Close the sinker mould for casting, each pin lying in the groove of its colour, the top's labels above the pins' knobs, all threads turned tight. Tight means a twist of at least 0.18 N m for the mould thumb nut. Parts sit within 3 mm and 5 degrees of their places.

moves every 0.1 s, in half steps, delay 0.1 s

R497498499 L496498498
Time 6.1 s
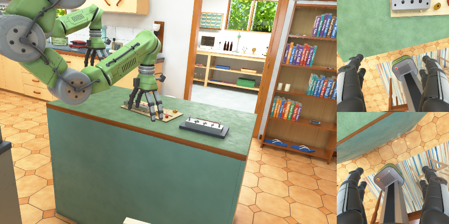C519 R483580462501600502569501427126t518426647i518574647m482574647r482426647e432546410 L412556553504600500578497438126t518574647i518426647m482426647r482574647e371511487

B500500498
B502501493
B504501486
B506502479
B507502472
R499500498 B509503465
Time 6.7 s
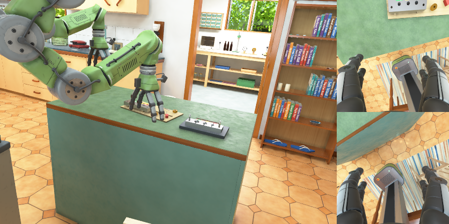C519 R485579460501600502566501425126t518426647i518574647m482574647r482426647e433546409 L417556553504600500576497435126t518574647i518426647m482426647r482574647e374511489

B511504458
B513505451
B514505445
B516504440
B518505435
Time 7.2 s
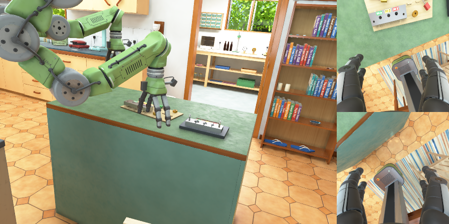C519 R493580449501600502554501416126t518426647i518574647m482574647r482426647e433546407 L440556551504600500565497424126t518574647i518426647m482426647r482574647e388510495

B519505430
B519506425
B520506422
B522506418
B523506416
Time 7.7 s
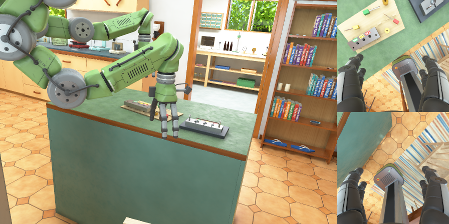C519 R503580426501600501528501404126t518426647i518574647m482574647r482426647e434546402 L481556539504600498541497409126t518574647i518426647m482426647r482574647e417510499

B523507413
B523507412
B524506411
B524506410
B523507411
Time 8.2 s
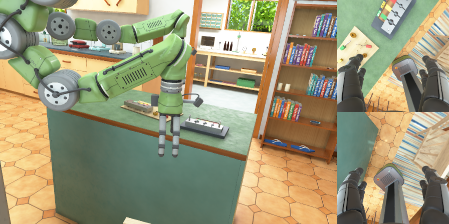C519 R506580398502600501497501400126t518426647i518574647m482574647r482426647e433546397 L520556513503600497511497401126t518574647i518426647m482426647r482574647e448510495

B523507411
B523506414
B523506415
B522506418
B521506421
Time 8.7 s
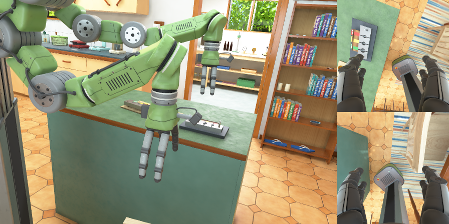C519 R501580374502600500469501405126t518426647i518574647m482574647r482426647e430546393 L546556480502600497483497402126t518574647i518426647m482426647r482574647e469510484

B520506424
B519506428
B517505433
B516505438
L496498501 B515505444
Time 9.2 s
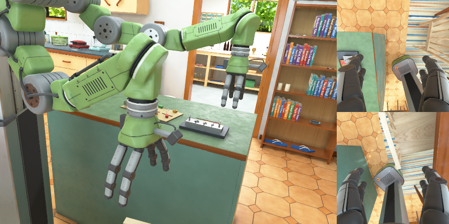C519 R490580353502600500445501416126t518426647i518574647m482574647r482426647e427546390 L562556443501600496458497409126t518574647i518426647m482426647r482574647e489511468

B513504450
B511503457
B510503463
B508503469
B506502476
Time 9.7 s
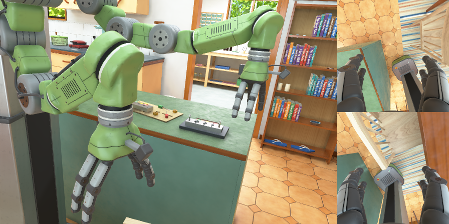C519 R480580340502600500431501428126t518426647i518574647m482574647r482426647e424546388 L567556415501600496442497419126t518574647i518426647m482426647r482574647e500511452

B504501484
B503501492
hold
hold
hold
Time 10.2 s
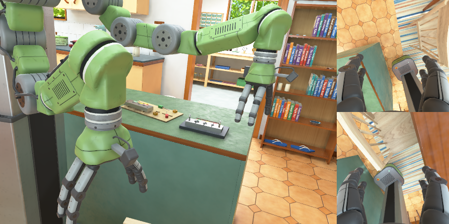C519 R477580338502600499428501431126t518426647i518574647m482574647r482426647e424546388 L567556409500600496439497421126t518574647i518426647m482426647r482574647e501511450

hold
hold
E502500
E514500
E539499
E571498
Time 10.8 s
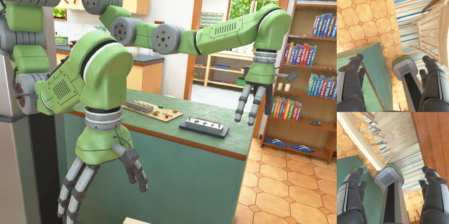C519 R477580338502600499428501431126t518426647i518574647m482574647r482426647e424546388 L567556410500600496439497421126t518574647i518426647m482426647r482574647e501511450

E604498
E632497
E652497
E662497
E662497
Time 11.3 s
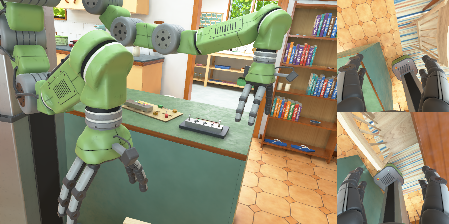C519 R477580338502600499428501431126t518426647i518574647m482574647r482426647e424546388 L567556410500600496439497421126t518574647i518426647m482426647r482574647e501511450

E651497
E631497
E603498
E568498
hold
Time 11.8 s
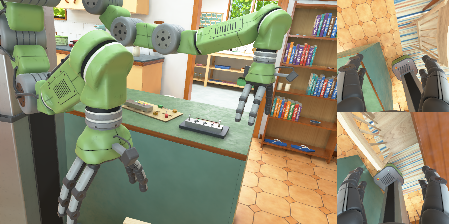C519 R477580338502600499428501431126t518426647i518574647m482574647r482426647e424546388 L567556410500600496439497421126t518574647i518426647m482426647r482574647e501511450

hold
hold
hold
hold
hold
L496498508500498500500t500499500i500501500m500501500r500499500
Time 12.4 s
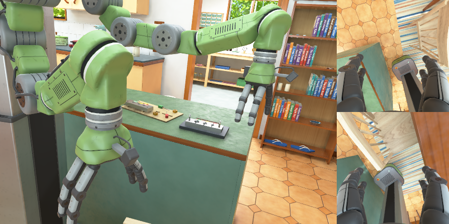C519 R477580338502600499428501431126t518426647i518574647m482574647r482426647e424546388 L567556410500600496439497421126t518574647i518426647m482426647r482574647e501511450

L496498535499490498500t500494500i500506500m500506500r500494500
L497498568499482498500t500488500i500512500m500512500r500488500
L499500598499474496500t500489500i500512500m500512500r500488500
L504498614499466496500t500491500i500511500m500511500r500489500
L507500620499462496500t500494500i500511500m500511500r500489500
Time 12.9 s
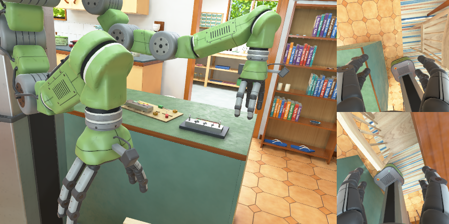C519 R477580338502600499428501431126t518426647i518574647m482574647r482426647e424546388 L567556424504600495451498413107t518562647i518439647m482439647r482562647e499516457

L510500620499460493500t500495500i500511500m500511500r500489500
L511500619499458493500t500495500i500511500m500511500r500489500
L510500617499456493500t500493500i500511500m500511500r500489500
L506498618500454494500t500492500i500511500m500511500r500489500
L496500616500452494500t500491500i500512500m500512500r500488500
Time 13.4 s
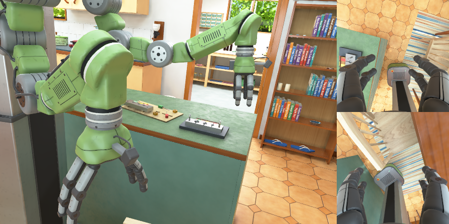C519 R477580338502600499428501431126t518426647i518574647m482574647r482426647e424546388 L570556454511599496485498401082t518552647i518455647m482455647r482545647e495524472

L486498614499452493500t500491500i500512500m500512500r500488500
L475500610499452493500t500491500i500512500m500512500r500488500
L463500602499452496500t500492500i500512500m500512500r500488500
L453500597499452496500t500490500i500513500m500513500r500488500
L444498589499452496500t500488500i500506500m500506500r500494500
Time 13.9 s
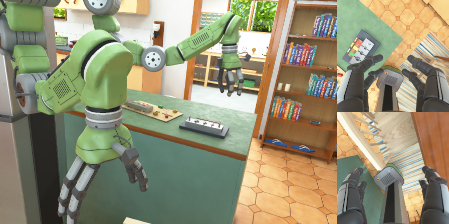C519 R477580338502600499428501431126t518426647i518574647m482574647r482426647e424546388 L565556482518598501528496404051t518539647i518472647m482472647r482528647e488531484

L436498583499452498500t500488500i500506500m500506500r500494500
L431500576499454498500t500487500
L427500575499454498500t500493498i500514496m500514496r500487496
L424500572498452501500t500498500i500501500m500501500r500499500
L426500570498452501500t500498500
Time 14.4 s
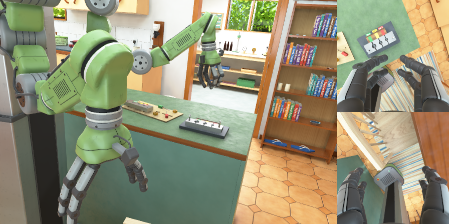C519 R477580338502600499428501431126t518426647i518574647m482574647r482426647e424546388 L549556503520598506565492424022t518522646i518484645m482484645r482516645e473536492

L426500570498452501500
L427502572500452503500
L428506573501452504500i500499500m500499500
L431510574501452504500
L434516577503452503500
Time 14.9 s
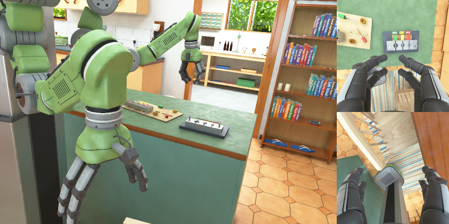C519 R477580338502600499428501431126t518426647i518574647m482574647r482426647e424546388 L530557522514598513590492458025t518520647i518480647m482480647r482520647e459536495

L438522578503452503500
L441528582504452505500
L445534583502452506500
L450540587502452506500
L454546588505452506500
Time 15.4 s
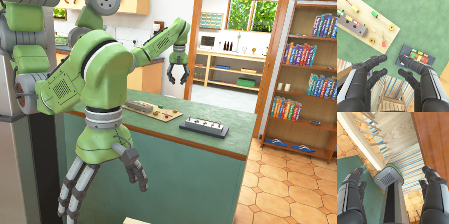C519 R477580338502600499428501431126t518426647i518574647m482574647r482426647e424546388 L515564543505598518600495500025t518520647i518480647m482480647r482520647e454539498

L457554589505452506500
L461558590507454505500
L464558591507454505500
L464560591507454505500
L464560591508458506500
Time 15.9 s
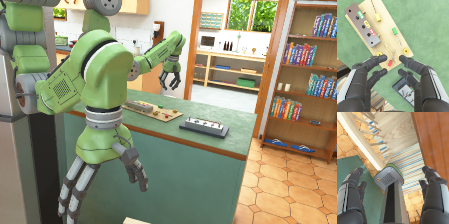C519 R477580338502600499428501431126t518426647i518574647m482574647r482426647e424546388 L504578566491597521591500541025t518520647i518480647m482480647r482520647e456547505

L464562591508460506500
L464560591507462505500
L465558589507464505500
L469550575507472502500
L477538556507480502500
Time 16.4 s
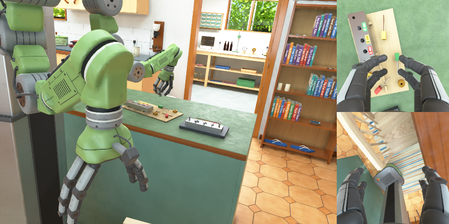C519 R477580338502600499428501431126t518426647i518574647m482574647r482426647e424546388 L495594589479596520572502569025t518520647i518480647m482480647r482520647e461551518

L487520532506490500500
hold
L499498498
hold
hold
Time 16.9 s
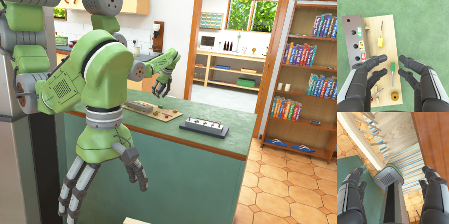C519 R477580338502600499428501431126t518426647i518574647m482574647r482426647e424546388 L493598595477595521567500574025t518520647i518480647m482480647r482520647e461551522

hold
L499498498
L497496497
hold
hold
hold
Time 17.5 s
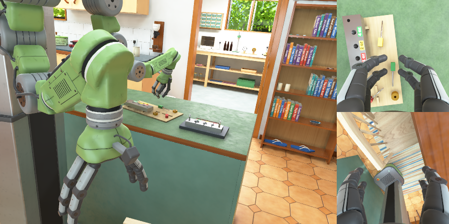C519 R477579338502600499428501431126t518426647i518574647m482574647r482426647e424546388 L493598595477595521567500574025t518520647i518480647m482480647r482520647e461551521

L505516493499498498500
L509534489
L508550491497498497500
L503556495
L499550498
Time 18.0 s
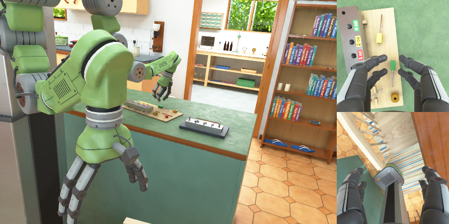C519 R477580338502600499428501431126t518426647i518574647m482574647r482426647e424546388 L494604594477595520566500575025t518520647i518480647m482480647r482520647e461552521

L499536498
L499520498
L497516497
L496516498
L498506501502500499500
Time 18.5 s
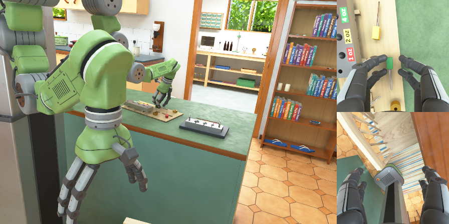C519 R477580338502600499428501431126t518426647i518574647m482574647r482426647e424546388 L495612593478596519566500575024t518520647i518480646m482479646r482520647e461553521

hold
hold
L497498500
L497488500
L497476500
L497464500
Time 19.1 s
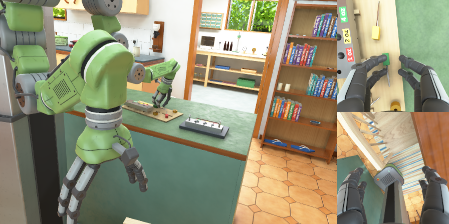C519 R477580338502600499428501431126t518426647i518574647m482574647r482426647e424546388 L495612593478596520566500575025t518520647i518479647m482479647r482520647e461554520

L492460499500494500500
L482462500500488500500
L469478500498484501500
L460490502497484500500
L472498500
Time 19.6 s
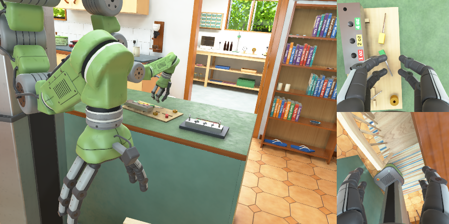C519 R477580338502600499428501431126t518426647i518574647m482574647r482426647e424546388 L491604594477596518561500579025t518520647i518479647m482479647r482520647e460553521

L487498500500496500500
hold
hold
L492498496501492504500
L484498493502484509500
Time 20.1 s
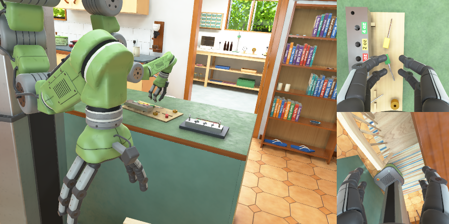C519 R477579338502600499428501431126t518426647i518574647m482574647r482426647e424546388 L488604594476596516557500582025t518520647i518479647m482479647r482520647e459553521

L479498491503476510500
L477500491505472512500
L478504492507470515500
L482512491507472515500
L490518495506474513500
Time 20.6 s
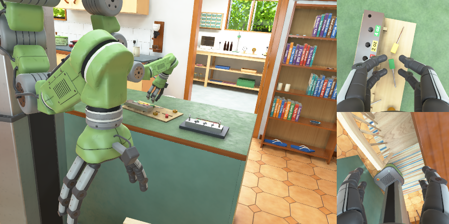C519 R477579338502600499428501431126t518426647i518574647m482574647r482426647e424546388 L483604592464592513539502592025t518520647i518479647m482479647r482520647e460552522

L495522497506480510500
L497524500505488506500
L496528498
L496524498
L497514500
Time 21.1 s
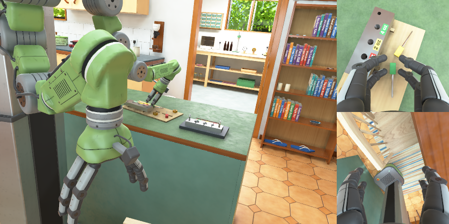C519 R477579338502600499428501431126t518426647i518574647m482574647r482426647e424546388 L482611592455589511525500597025t518520647i518479647m482479647r482520647e463552523

L499506498
hold
hold
hold
Lt500495500i500505500m500505500r500494500
hold
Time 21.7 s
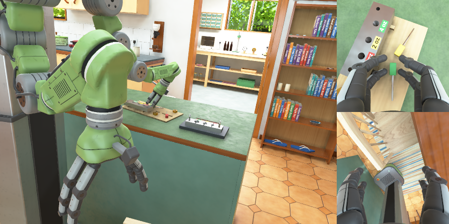C519 R477580338502600499428501431126t518426647i518574647m482574647r482426647e424546388 L482613592455589511525500597025t518520647i518479647m482479647r482520647e463552523

Lt500495500i500505500m500505500r500494500
Lt500495500i500505500m500505500r500495500
Lt500496499i500506498m500506498r500494498
Lt500494497i500510496m500511496r500489495
L497492497t500491496i500514494m500515493r500484493
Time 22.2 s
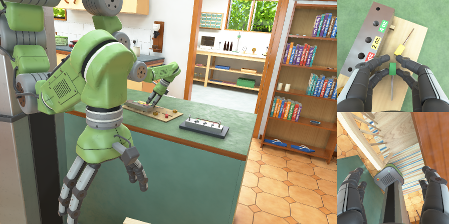C519 R477579338502600499428501431126t518426647i518574647m482574647r482426647e424546388 L482613592455589511525500597008t518512646i518488646m482485647r482514647e463552523

L499478498t500494497i500510496m500514494r500485494
L497460500t500496498i500507497m500515493r500485493
L497444500t500503501i500496501m500506498r500494498
L497448497t500504502i500494502m500503499r500496499
L499470498
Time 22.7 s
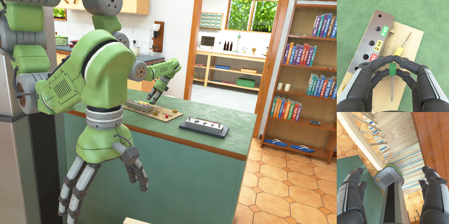C519 R477579338502600499428501431126t518426647i518574647m482574647r482426647e424546388 L482606592455589512525500597000t518508644i518495643m482486646r482513646e463551523

Lt500498499i500502499m500510496r500490496
Lt500493497i500510496m500516494r500484493
Lm500516494
Lm500516493
Lt500503501i500497502m500506498r500493498
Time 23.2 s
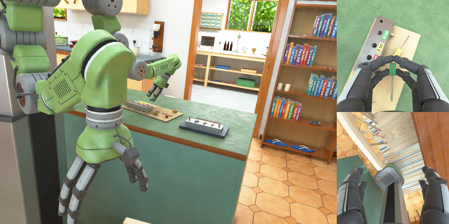C519 R477579338502600499428501431126t518426647i518574647m482574647r482426647e424546388 L482602592455589511525500597000t518507644i518495643m482486646r482513646e463550523

L500496494500502497500t500504502i500494503m500503499r500496499
L514488483503512485500i500494502
L533478467505524472500t500499499i500501499m500509497r500491496
L545472454509538461500t500494497i500508496m500514494r500486494
L553470445514548454500
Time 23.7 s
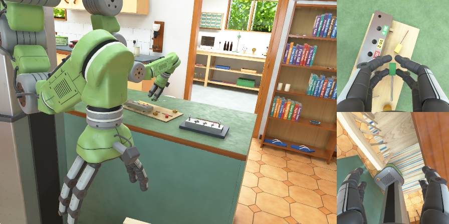C519 R477579339502600499428501431126t518426647i518574647m482574647r482426647e424546388 L487600588469593518536494593002t518510645i518492644m482485646r482513646e458555515

L559476440514554454500t500495498i500507497m500515494r500485494
L565480440513558460500t500499500i500502500m500511496r500489496
L571486438514564467500t500504502i500494502m500503499r500496499
L575490437515568477500
L581496435512570490500t500502501i500498501m500506498r500494498
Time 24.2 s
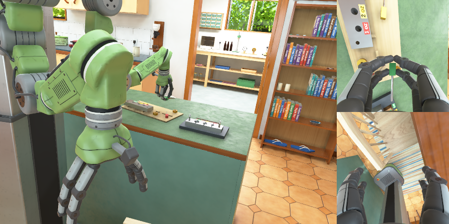C519 R477580338502600499428501431126t518426647i518574647m482574647r482426647e424546388 L503595574512594533567468567000t518508644i518494644m482486646r482513646e447561500

L585498433513570502500t500496498i500506497m500513495r500488495
L585500431513568512500t500493497i500511496m500516494r500484493
L588500431515568521500t500494497i500509496
L588498431520564527500
L587498429524558529500t500503501i500496502m500506498r500494498
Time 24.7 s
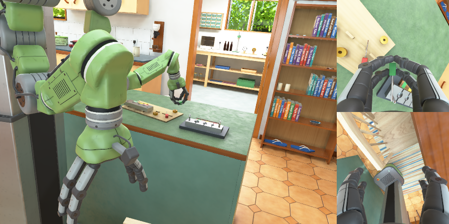C519 R477580338502600499428501431126t518426647i518574647m482574647r482426647e424546388 L525594557527591531594468513000t518508644i518495643m482486646r482513646e448561496

L586500428529552531500t500504502i500494503m500503499r500496499
L583500430533546530500i500494502
L570498441529536522500t500499499i500501499m500509496r500491496
L551498455522524513500t500494497i500509496m500515494r500485494
L525498477512512505500t500494497i500509496
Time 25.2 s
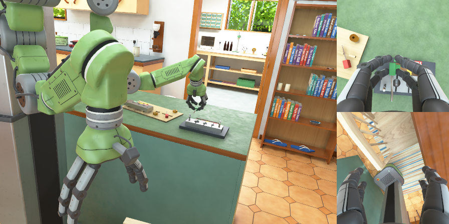C519 R477580338502600499428501431126t518426647i518574647m482574647r482426647e424546388 L546594540519588544594496466004t518511645i518491645m482485646r482513647e462558495

L508498494t500495498i500507497m500515494r500485493
Lt500499500i500502499m500511496r500489495
Lt500504502i500494502m500504499r500497499
hold
Lm500504499
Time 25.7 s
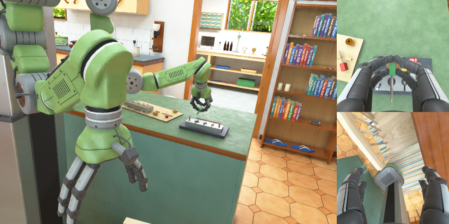C519 R477579338502600499428501431126t518426647i518574647m482574647r482426647e424546388 L550594537519586547592501461000t518509644i518494643m482486646r482513646e464557493

L497500500t500498499i500503499m500510496r500490496
L496500501t500493496i500511495m500516493r500484493
Lr500484493
Lt500495498i500507497
Lt500502501i500497501m500506498r500493497
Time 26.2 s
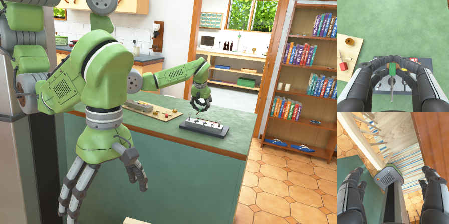C519 R477580338502600499428501431126t518426647i518574647m482574647r482426647e424546388 L550594538519586547592501461000t518508643i518495642m482486646r482513646e464558493

Lt500504502i500494503m500503499r500496499
L498510501
L497528500500502500500t500501501i500499501m500506498r500493498
L496540501t500495498i500507497m500513495r500487495
L496542501502502499500t500493497i500511495m500516494r500484493
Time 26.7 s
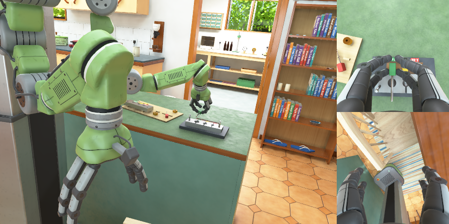C519 R477580338502600499428501431126t518426647i518574647m482574647r482426647e424546388 L550598538520586547592501461004t518511645i518491645m482485646r482513646e463558493

L497536500t500494497
L499526498t500499499i500502499m500511496r500489495
L499516498t500504502i500494502m500503499r500496499
L497512500
L497508500m500504499
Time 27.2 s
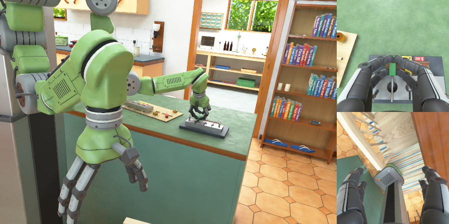C519 R477580338502600499428501431126t518426647i518574647m482574647r482426647e424546388 L550606538520586548592501460001t518510645i518493644m482485646r482514646e462559493

Lt500498499i500503499m500510496r500490496
Lt500493497i500510496m500516494r500484493
L498498501t500493496i500511495m500516493
Lt500495498i500507497
Lt500503501i500497501m500506498r500493497
Lt500504502i500494503m500503499r500496499
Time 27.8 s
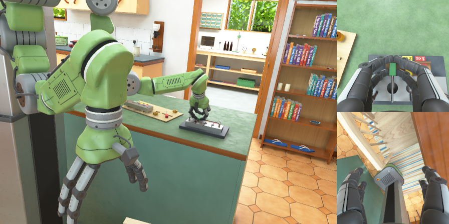C519 R477580338502600499428501431126t518426647i518574647m482574647r482426647e424546388 L550607538520586548592501460000t518507644i518495643m482486646r482513646e461560493

Lt500504501i500494502
Lt500504501i500494502m500502499r500498499
Lt500506501i500493501m500498500r500502499
Lt500507501i500491501m500496500r500505500
Lt500506501i500493501m500495500r500505500
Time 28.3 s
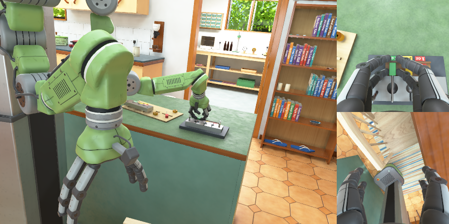C519 R477580338502600499428501431126t518426647i518574647m482574647r482426647e424546388 L550607538520586548592501460010t518514646i518488645m482485646r482515646e461560493

hold
Lm500498500
hold
hold
L497488500
L497476500
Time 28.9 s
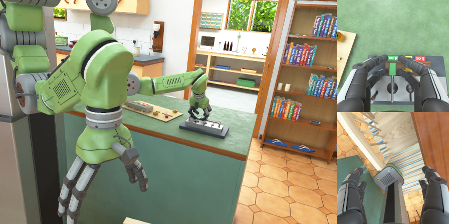C519 R477580338502600499428501431126t518426647i518574647m482574647r482426647e424546388 L549606538520586548592501460022t518519647i518481646m482480646r482520646e461560493

L497462500
L497456500499498498500
L491458508492490491500
L480468517484478484500
L465476527475462474500
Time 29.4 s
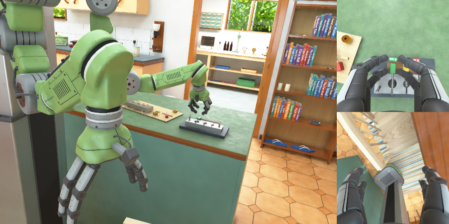C519 R477580338502600499428501431126t518426647i518574647m482574647r482426647e424546388 L548597539522586546593495464022t518519647i518481646m482480646r482520646e461559493

L454482536467450467500
L448486541465444464500
L447490539466442466500
L450496537469440469500
L452496536468438472500
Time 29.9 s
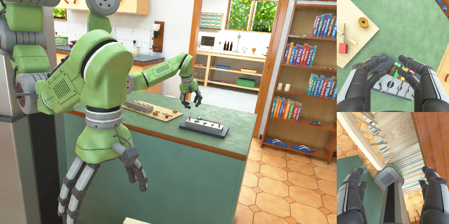C519 R477579338502600499428501431126t518426647i518574647m482574647r482426647e424546388 L536594548530590531591463520022t518519647i518481646m482480646r482520646e451561496

L454498536471438475500
L456498535474436475500
L455500533475434477500
L453498531474432478500
L456498532475432479500
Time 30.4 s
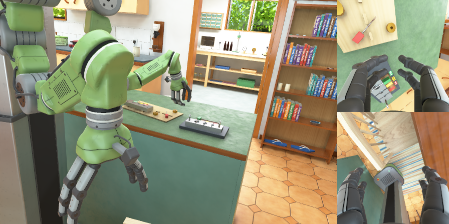C519 R477580338502600499428501431126t518426647i518574647m482574647r482426647e424546388 L526594556534590528559457569022t518519647i518481646m482480646r482520646e447562496

L458498530478430480500
L458500530479430481500
L458500530479430481500
L459500532479430481500
L459498532479430481500
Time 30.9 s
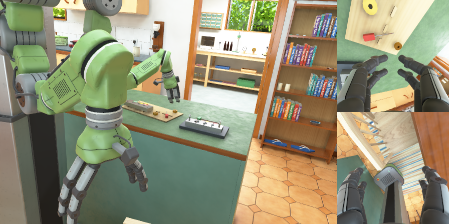C519 R477580338502600499428501431126t518426647i518574647m482574647r482426647e424546388 L515594564532590530499469595022t518519647i518481646m482480646r482520646e443563495

L459498532479432481500
L458498530479432481500
L458500530476432481500
L459500529475432482500
L460500531475432482500
